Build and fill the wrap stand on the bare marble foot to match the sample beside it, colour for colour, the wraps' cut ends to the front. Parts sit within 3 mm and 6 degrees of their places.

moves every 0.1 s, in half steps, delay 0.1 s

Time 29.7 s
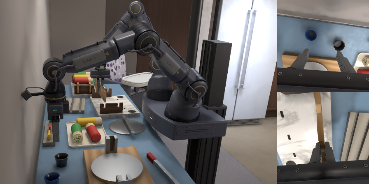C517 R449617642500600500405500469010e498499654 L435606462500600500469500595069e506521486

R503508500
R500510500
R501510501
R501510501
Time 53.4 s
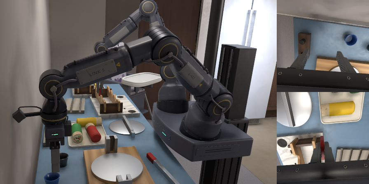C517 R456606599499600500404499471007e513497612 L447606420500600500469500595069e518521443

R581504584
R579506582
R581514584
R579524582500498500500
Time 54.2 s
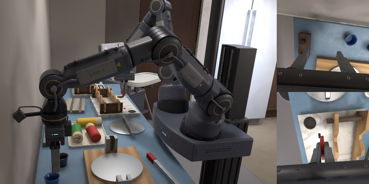C517 R486618630499600500405499469007e529493615 L447606420500600500469500595069e518521443

R509568505
R503546500
R503524500
hold
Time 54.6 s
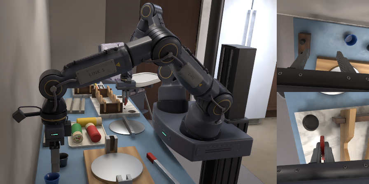C517 R488631632500600500405500469007e518500621 L447606420500600500469500595069e518521443

hold
hold
hold
R500502500
R500506500
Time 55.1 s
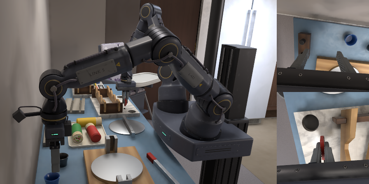C517 R488631632500600500405500469007e517500622 L447606420500600500469500595069e518521443

R500510500503500500500
R501510499
R503510500
R503510500
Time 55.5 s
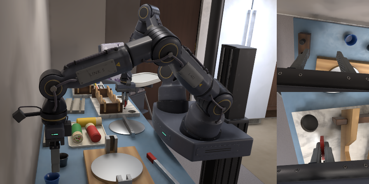C517 R487633632500600501405500469007e515501622 L447606420500600500469500595069e518521443

R501510501
R503510500
R503510500
R503508500
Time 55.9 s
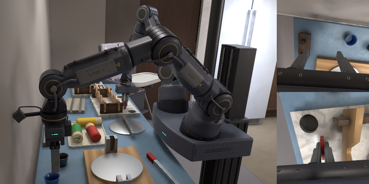C517 R488636632500600501405500469007e513503623 L447606420500600500469500595069e518521443

R500508500
R500510500
R503510500
R503510500
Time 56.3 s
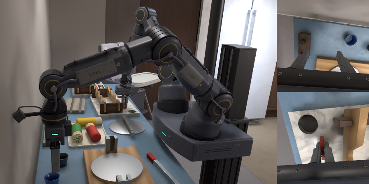C517 R487638632500600501405500469007e511504624 L447606420500600500469500595069e518521443

R503506500
hold
R501498501
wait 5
R501498499500500500517
hold
hold
hold
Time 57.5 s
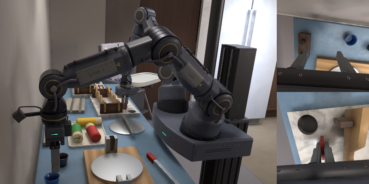C517 R487639632500600501405500469007e510505624 L447606420500600500469500595069e518521443

hold
hold
R503492500
R503476500
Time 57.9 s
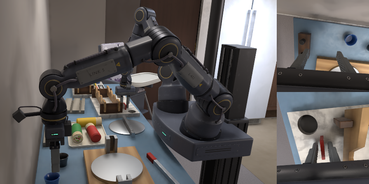C517 R487639632500600501405500469024e510505624 L447606420500600500469500595069e518521443

R501452501
R503424500
R497408492
R483414474
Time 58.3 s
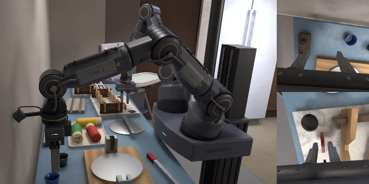C517 R487630632500600501405500469024e518499621 L447606420500600500469500595069e518521443

R465434449499500501504
R448454426
R439472412
R433484404499502499500
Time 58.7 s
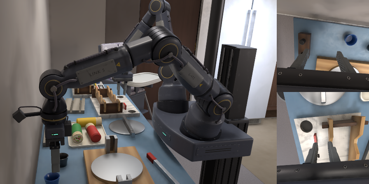C517 R481615623499600501405499469024e527493614 L447606420500600500469500595069e518521443

R432490406
R431494403
R431496403
R433498401
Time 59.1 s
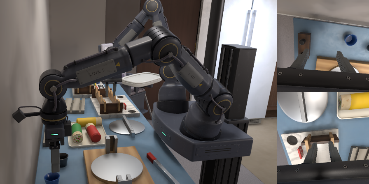C517 R466613603500600501405500470028e518496613 L447606420500600500469500595069e518521443

R433498404
R434500406499502501500
R433500404
R433500404
